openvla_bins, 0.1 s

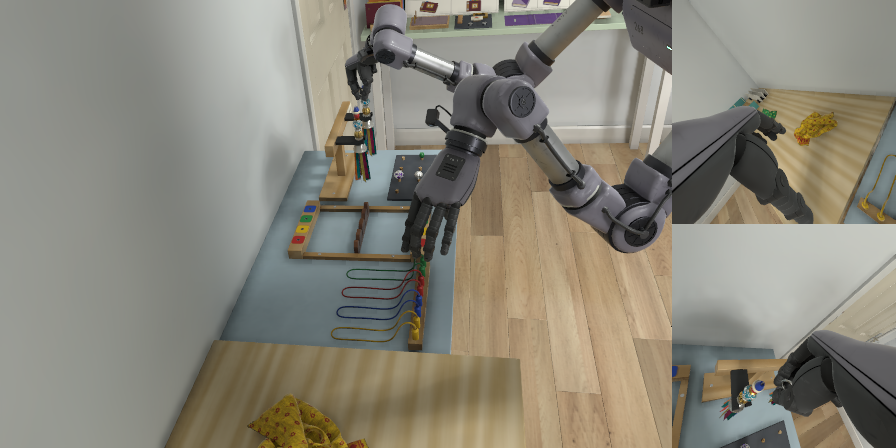R 65 -332 1579, 10 80 59, -63 -40 66, 5, tips 14 35 124, 21 53 125, 5 57 125, -12 43 56, -28 40 51. L 155 11 1002, 2 82 57, 62 -46 64, 96, tips 15 12 123, 26 -105 124, 5 -106 125, -16 -106 122, -40 -102 103. Base. Camera 934, -11 -81 -58

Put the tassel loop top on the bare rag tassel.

125 130 126 132 127 129 0 128 128 128 128 128 128 128 128 128 128 128 128 128 128 128 128 128 128 128 128 128 255 128 128 128 128 128 128 128 128 128 128 128 128 128 128 128 128 128 128
